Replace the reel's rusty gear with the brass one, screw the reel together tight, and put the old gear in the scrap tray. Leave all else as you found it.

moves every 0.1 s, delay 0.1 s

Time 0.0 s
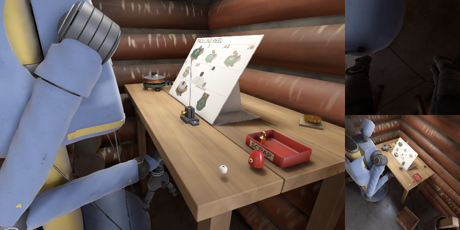C521 R483689437502600506574494566152t500408677i515590678m485590678e386615345

hold
B497500499
B488499498
R499499500 B477499496
B466499493
B457498491
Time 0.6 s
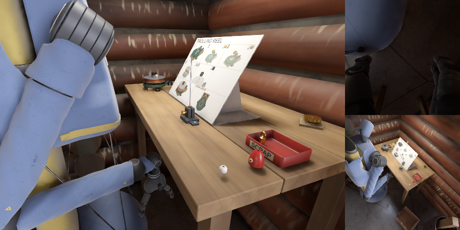C521 R475689431502600506575494565152t500408677i515590678m485590678e377615341

B448497489
B441497488
B436498487
B434498486
B433497486
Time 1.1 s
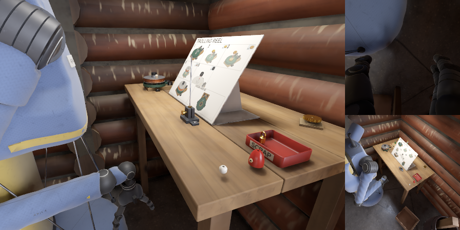C521 R451689413502600506578494562152t500408677i515590678m485590678e353615329

B435497487
B440497488
B445498489
B453498490
B463498492
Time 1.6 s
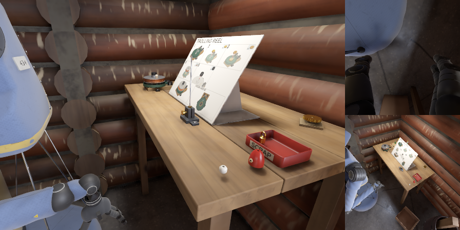C521 R422689394503600506581494559152t500408677i515590678m485590678e319615314

R501500501 B473499494
B485499497
hold
hold
hold
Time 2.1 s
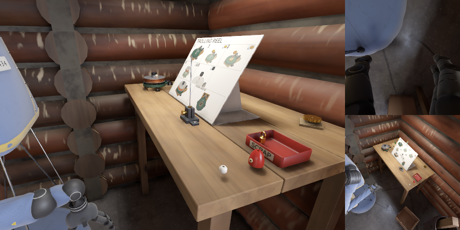C521 R414689388503600506582494558152t500408677i515590678m485590678e307615309

hold
hold
R500497501
R500492501e498492503
R500485500e498484503
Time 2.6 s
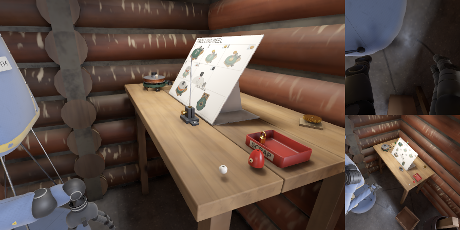C521 R414688388503600506582494558152t500408677i515590678m485590678e307615309

R500479500e497479503
R500476501e497479503
R500474501e498478502
R500475500e498478502
R499478500e497478503
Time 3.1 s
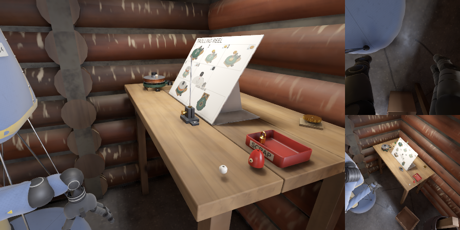C521 R414676388503600506581494558152t500408677i515590678m485590678e307605309

R499479500e498479503
R500479501e498479502
R500478501e498479503
R500478501e498479503
R500479500e498479503
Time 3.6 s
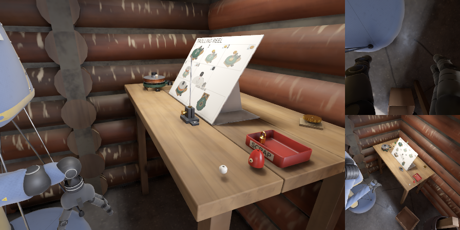C521 R414665388503600506582494558152t500408677i515590678m485590678e307593309

R500479500e498479503
R499479501e498479502
R499479501e498479502
R500480500e498479503
R500480500e497479503
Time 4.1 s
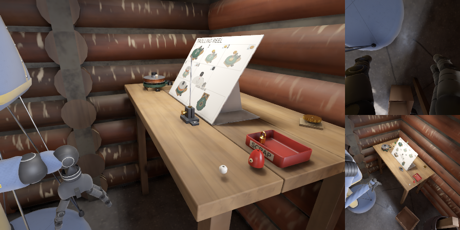C521 R414653388503600506581494558152t500408677i515590678m485590678e307582308

R500482501e498479503
R500486501e499481502
Re498489503
hold
hold
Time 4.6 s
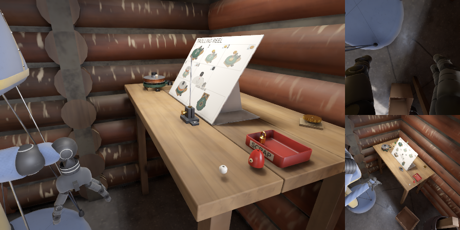C521 R414647388503600506582494558152t500408677i515590678m485590678e307572309

hold
hold
R502491514502499499500t500501500i500499500m500499500
R505484528504497498500t500510500i500490500m500490500
R507478540505496498500t500512500i500488500m500488500
R508475545505495497500t500511499i500489499m500489499
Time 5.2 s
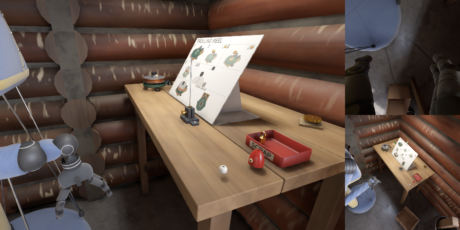C521 R415643396505599510580490560147t500415677i515583679m485583679e310575312

R507473548506495497500t500508499i500490499m500490499
R507473547507495497500t500507500i500489500m500489500
R505471549507495497500t500506500i500488500m500488500
R503471549506495497500t500506500i500488500m500488500
R502471547506494497500t500507500i500488500m500488500
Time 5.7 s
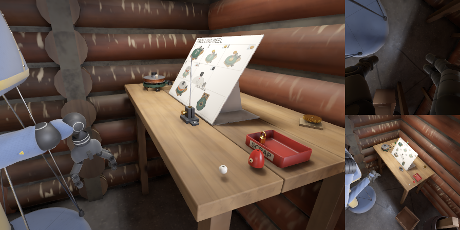C521 R419630419509598520574480564118t500427677i515567678m485567678e321581316

R500470547506494497500t500508500i500488500m500488500
R498468547506495497500t500509500i500488500m500488500
R495467546506495497500t500509500i500488500m500488500
R492467544506495498500t500509500i500488500m500488500
R489466543506495498500t500509500i500488500m500488500
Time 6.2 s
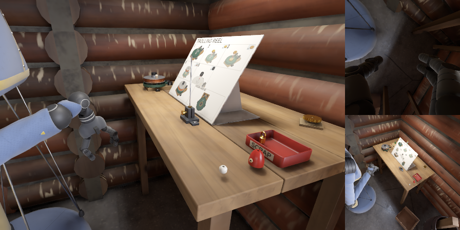C521 R418614444512595530566470569088t500439677i515549678m485549678e338588323

R486464542506495498500t500509500i500488500m500488500
R485463541505494497500t500511500i500488500m500488500
R486463540506494497500t500512500i500495500m500495500
R487462538506495498500t500512500i500495500m500495500
R488460537507495498500t500512500
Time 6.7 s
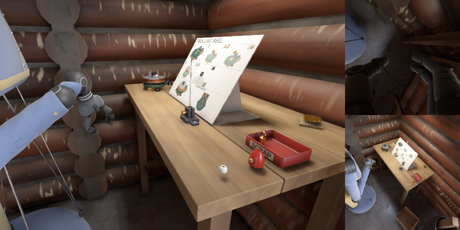C521 R412595466514591540557460571056t500454677i515532678m485532678e354592335

R489459536508495497500t500501500i500499500m500499500e504502534
R491457535509495496500t500507498i500493498m500493498e506502532
R494456532509495495500t500504500i500499500m500499500e509501530
R502455527509495493500e514500526
R511454523510496491500t500501500i500500501m500500501e520500522
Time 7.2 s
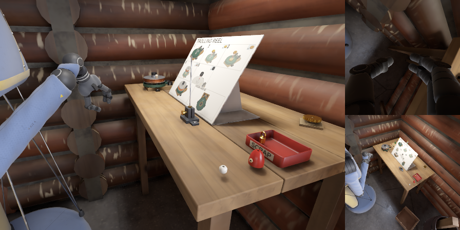C521 R408573486516583554548446569039t500466676i515527677m485527677e361594353

R520454518510497490500t500511497i500492498m500492498e525500517
R527456513510497488500t500502500i500501500m500501500e529499511
R532459509510497487500e533498506
R534461507509498487500e538498501
R537462504509499487500e543496498
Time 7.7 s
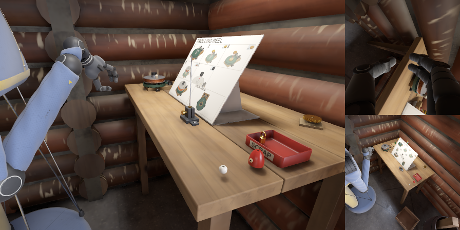C521 R420549495527568568531427561034t500471676i515527678m485527678e376593361

R539463503508500486500e550494492
R540465501508500486500e562491485
R539466500508500486500e577485476
R531473500506499489500e579481472
R522480501504500492500e581472468
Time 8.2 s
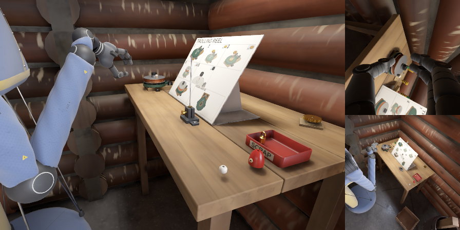C521 R442529497541549577511414550038t500469676i515529678m485529678e406589358

R517484502504500494500e579466468
R517484501504500493500e572464470
R519483500504499492500e551470477
R520483501504500492500e529482485
R516485501503500494500e516488490
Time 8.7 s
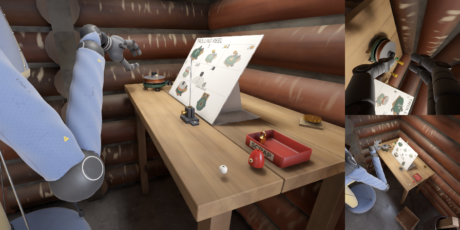C521 R454519497547538580498410543038t500469676i515529678m485529678e446572344

R506493501502500497500e505496494
hold
hold
hold
hold
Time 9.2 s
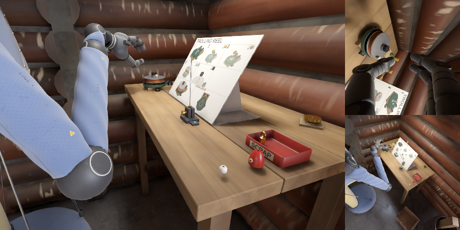C521 R459515497549533581493409541038t500469676i515529678m485529678e451569341

R497500501
R495499501
R495499501
hold
hold
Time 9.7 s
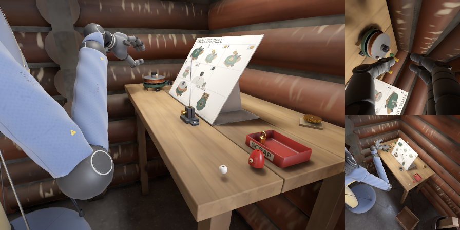C521 R459515497548533581493409541038t500469676i515529678m485529678e451568342

Re503497498
R497499501e515488495
Re524481493
Re527478492
Re526477492
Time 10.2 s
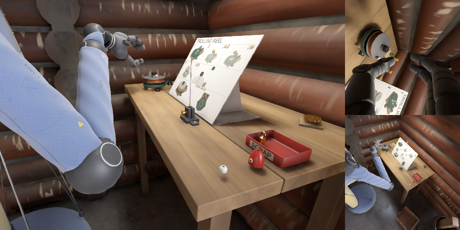C521 R459515497549532581493409540038t500469676i515529678m485529678e457563340

Re525477493
Re524477493
Re523477494
Re522476494
R495501501e520476495
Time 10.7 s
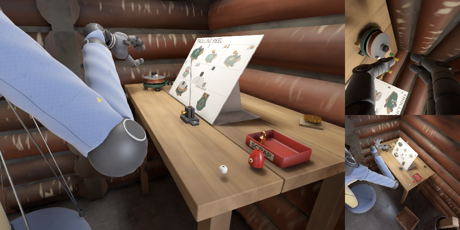C521 R459515497549532581493409540038t500469676i515529678m485529678e472550338

Re520475496
Re519475496
Re519475496
Re518474497
Re517474497
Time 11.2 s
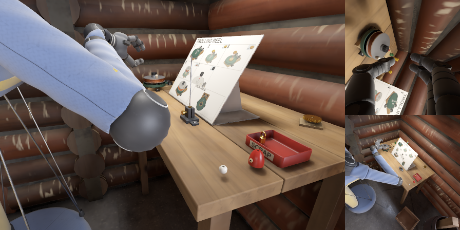C521 R459515497549532581493409540038t500469676i515529678m485529678e484535337

R496501501e516474497
R496501501e515474498
Re515474498
Re514473498
Re516469499
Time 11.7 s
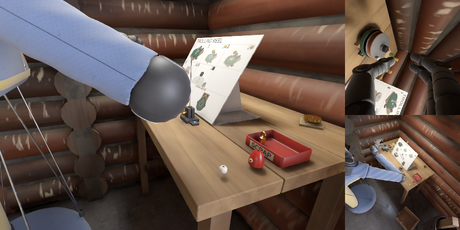C521 R459515497549532581493409540038t500469676i515529678m485529678e493520338

R496501500e521458501
Re527444503
Re521450503
Re515460502
Re518452504
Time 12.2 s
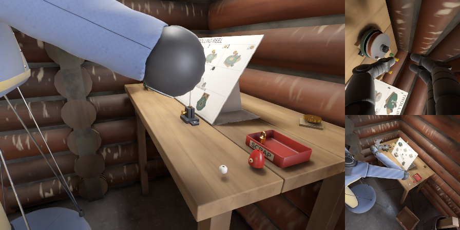C521 R459515497549532581493409540038t500469676i515529678m485529678e499508340

Re518450506
Re521444506
R498500501499500500500e512465501
hold
hold
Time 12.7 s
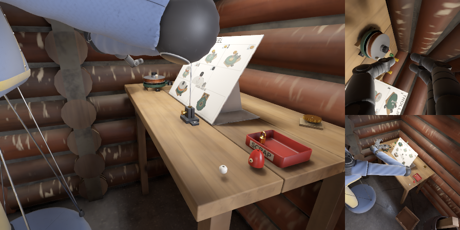C521 R459514497549532581493409541038t500469676i515529678m485529678e505494343

hold
hold
Re503491500
Re507477503
Re508471504
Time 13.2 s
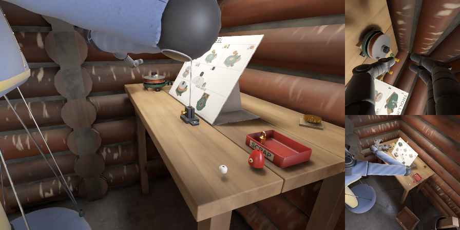C521 R458515497549533581494409541038t500469676i515529678m485529678e506489344

Re507472504
Re506472504
Re506471505
Re504473504
R497502500e504475506
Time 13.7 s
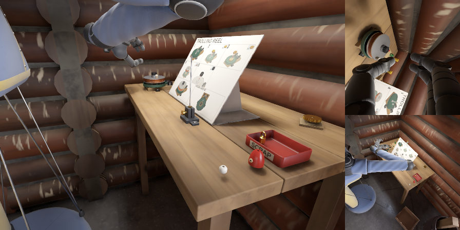C521 R459514497549532581494409540038t500469676i515529678m485529678e510471349

Re503474507
Re502472507
Re501473506
Re501474507
Re499473508
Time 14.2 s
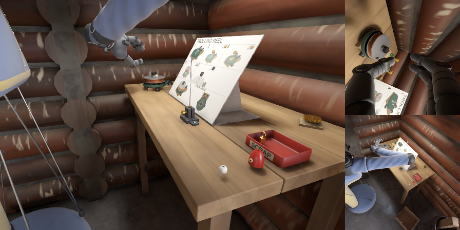C521 R458515497549532581493409540038t500469676i515529678m485529678e511455355

Re499473508
Re499474508
Re498474509
Re497474509
R498501500e496474511
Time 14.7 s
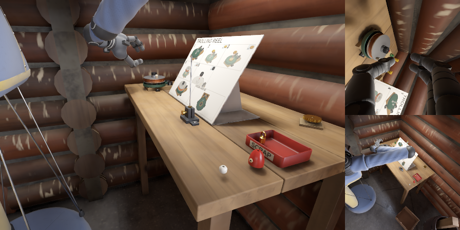C521 R458515497549532581493409540038t500469676i515529678m485529678e510441361

Re495474511
Re495474511
Re494476511
Re493475512
Re492475512
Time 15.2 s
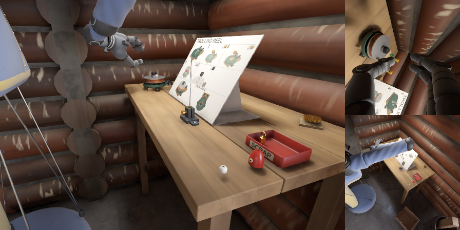C521 R458515497549532581493409540038t500469676i515529678m485529678e506425370

R499501499e492476512
Re491477513
Re490476514
Re489476514
Re489477514
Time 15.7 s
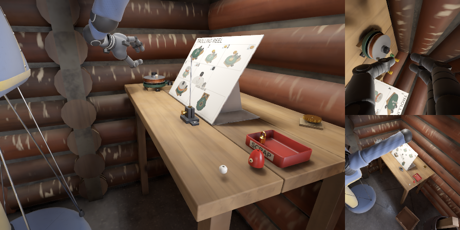C521 R458515497549532581493409540038t500469676i515529678m485529678e500410379

Re488478514
R499500500e487477516
Re486479516
R498500500e487480516
R494502503498499501500e505506494
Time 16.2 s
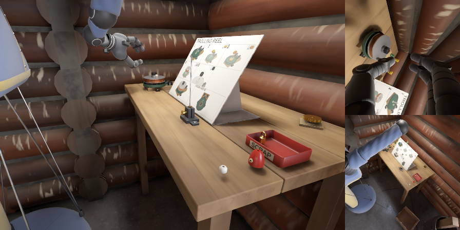C521 R458515497549532581493409540038t500469676i515529678m485529678e490394392

R493503505498499503500e529543466
R502501501497501503500e539567449
R508499499497502503500e528557459
R505497501497501502500e517539476
R501499503497501502500e508523490
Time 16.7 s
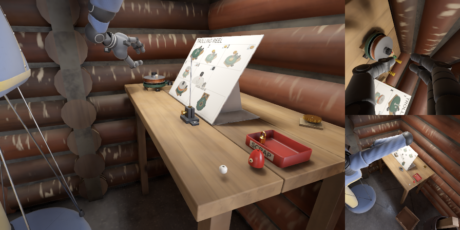C521 R459516498547538580498410544038t500469676i515529678m485529678e503415377

R500501506495501505500e503510501
R503503508492502509500e500503505
R506504508489503511500e497493507
R507505508487504513500
R506504510487505513500
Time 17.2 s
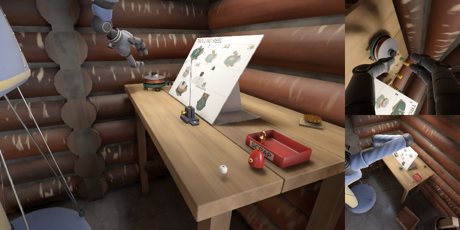C521 R461519501543554572512417555038t500469676i515529678m485529678e504420377

R505505511486505513500
R506505512486504513500
R507505511486504513500e495491508
R507506511486505513500
R506505512487505512500
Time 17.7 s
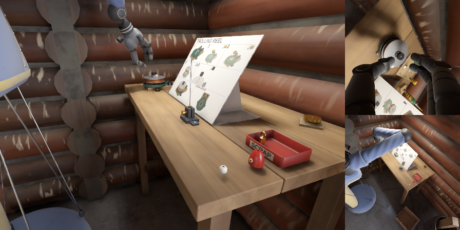C521 R465523506531579552535439571038t500469676i515529678m485530678e500412383

R506505511486505512500
R506506511486505512500
R506506512486506511500
R507507512486506510500e490502530
R507507512485506510500
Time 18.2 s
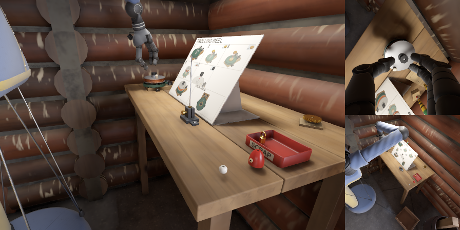C521 R469528512515596525555471579038t500469676i515529678m485530678e496412396

R507507512485506510500e485499536
R506506511486506509500e484499536
R505504509488505507500e486503532
R503503507491503505500e490506523
hold
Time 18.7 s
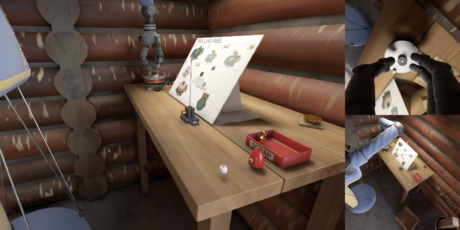C521 R472531516501600502564498577038t500469676i515530678m485530678e490412411

hold
hold
hold
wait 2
R499500500
R500499500
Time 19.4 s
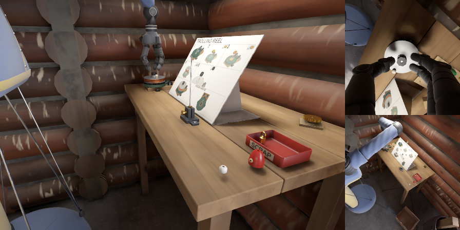C521 R473531516500600500564500577038t500469676i515530678m485530678e488412414

hold
hold
hold
R499505499500502500500
R500510497500503500500
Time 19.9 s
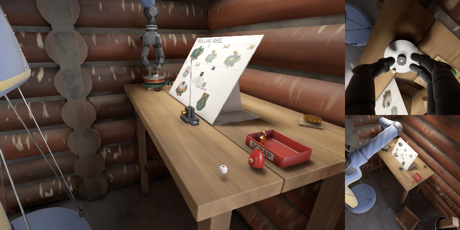C521 R473531516500600500565500576038t500469676i515530678m485530678e488412414

R501513496500503500500
R501511496500503500500
R500506498
hold
hold
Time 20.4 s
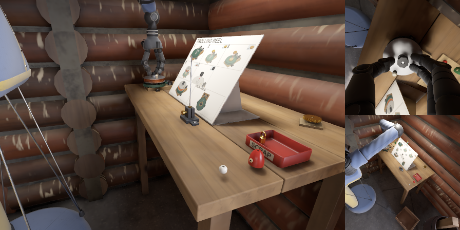C521 R474537515500600500568500573038t500469676i515530678m485530678e490417413

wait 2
Rt500508500i500492500m500492500
Rt500512500i500488500m500488500
Rt500511500i500489500m500489500
Rt500506498i500496499m500496499
Rt500515493i500491496m500489495
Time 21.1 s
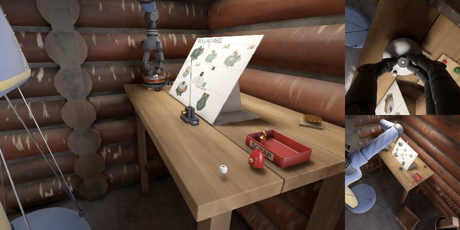C521 R474537515500600500568500573021t500477677i515519678m485522679e490417413

Rt500525487i500484492m500481491
R499499501500489500500t500526487i500484493m500480491
R499498501500468500500t500528487i500483493m500477491e493487505
R500498501500454500500i500484494
R500498501500449499500e490480506
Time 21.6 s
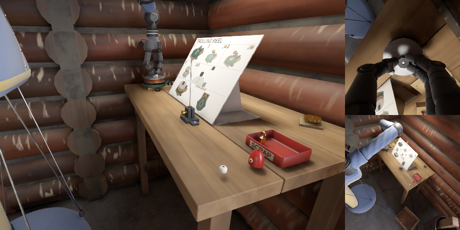C521 R474537514500600500543500590016t500480675i515516676m485521677e489414413

R500498502500449500500
R500498502500449500500e488480507
R500498503501448500500
R500498503501448500500e487480507
R499498503500449500500
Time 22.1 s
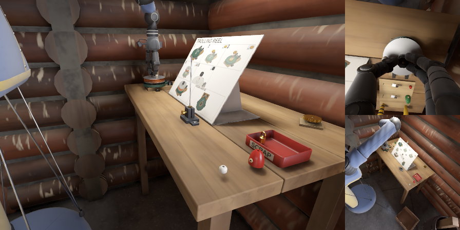C521 R474537514500600500452500587016t500479676i515515676m485520677e483403416

R499499504500448500500e484481510
R498498504501447500500e483480510
R498498504501446500500e482480510
R497499505501446500500e481482512
R497498504501446500500e481483512
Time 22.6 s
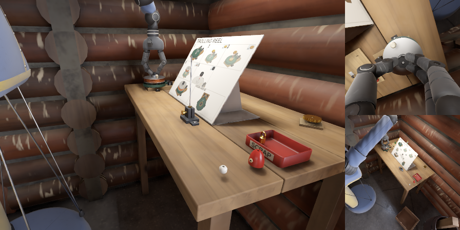C521 R475537514500600500400500509016t500479676i515515676m485520677e475391420

R496498504501446500500e480483513
R495499504500446500500e479484514
R495499504500444500500e477485515
R494499503500443501500e476485515
R494499503500443501500e475486516
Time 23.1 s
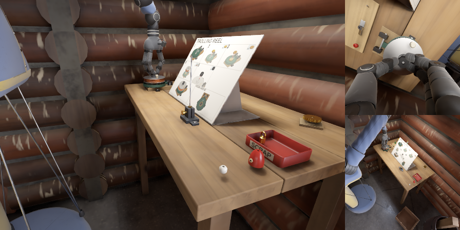C521 R475537515501600500439500421016t500479676i515515676m485520677e463381426

R494499502501444501500e474487516
R493499501501444501500
R493499500500446500500e483495512
R494499500500450500500e492499507
R494499499500455501500e500503502
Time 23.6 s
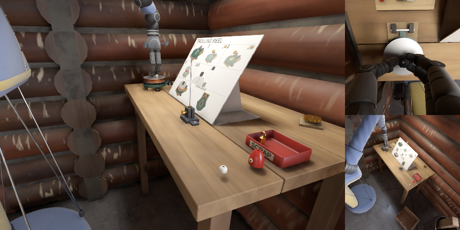C521 R475537516501600500535500406016t500480676i515516676m485521677e450373433

R495499499500457501500e501503502
R495499498500456501500e502503501
R495499498500456501500e502502501
R496499498500457501500e503504500
R497499498500457500500e506505498
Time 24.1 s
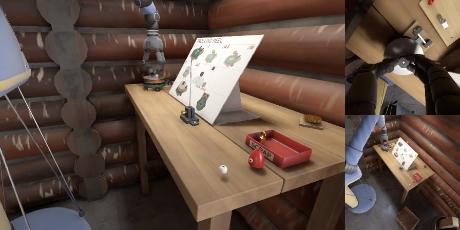C521 R474537516500600500592500461016t500480676i515516676m485521678e448373434

R497499498500468500500
R498499498500485501500
Rm500476490
hold
R498499498500500500500t500525488i500485494m500477491
Rt500512495i500492497m500489496
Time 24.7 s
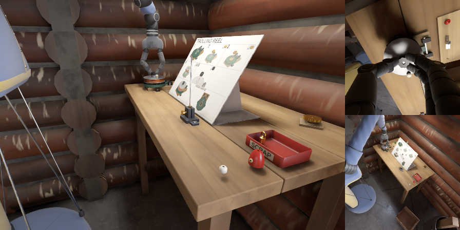C521 R474537515500600500600500498016t500480676i515516676m485521678e448373434

Rt500499500i500500501m500500501
Rt500498500i500501500m500501500
Rt500497500i500502500m500502500
Rt500497499i500503499m500503499
Rt500494500i500508500m500506499
